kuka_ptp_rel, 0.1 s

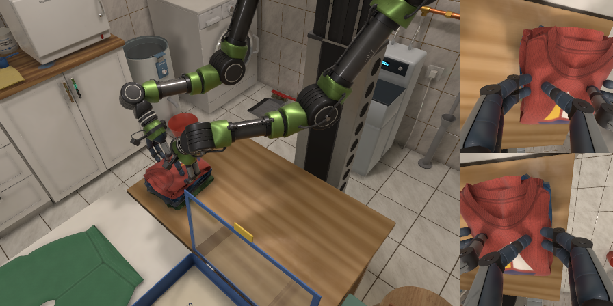R joints 18 16 82 47 -108 81, 549 -272 99, 3 13 -99, 3 -99 -12, 14, tips 0 -17 145, 12 15 146, -12 15 147. L joints -31 25 69 40 -68 116, 549 -156 96, 3 -12 -99, 3 -99 12, 15, tips 0 16 145, 12 -16 147, -12 -16 146. Torso joints 709. Base. Camera 955 486 909, -49 -52 -70, -68 73 -5

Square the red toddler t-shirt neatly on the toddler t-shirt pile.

R: PTP_REL {A1 0.04, A2 -0.01, A3 -0.36, A4 -0.09, A5 0.23, A6 -0.31}
R: GRIP(15.4)
L: PTP_REL {A1 0.00, A2 0.06, A3 -0.56, A4 0.14, A5 0.38, A6 -0.34}
